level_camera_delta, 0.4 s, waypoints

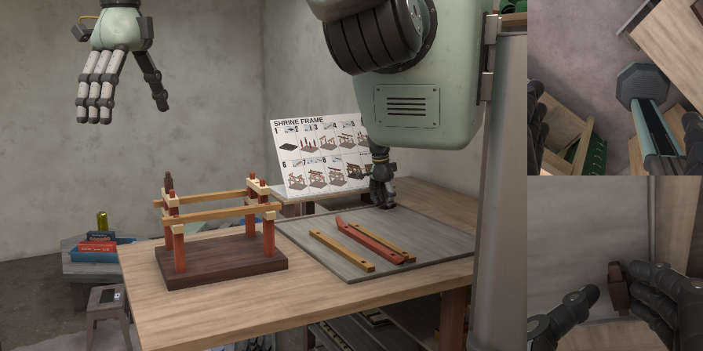R 417 521 1661, 14 99 5, -32 -1 95, 29, tips 0 -24 145, 23 22 146, 0 22 147, -23 22 146. L -209 73 758, 0 100 0, 48 0 88, 126, tips 0 76 145, 23 -74 147, 0 -74 147, -23 -74 147. Base. Camera 559, -1 24 97, 100 3 0

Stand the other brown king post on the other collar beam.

R499507502500500500501t500501500i500500500m500500500r500500500 L499500500 B500500500
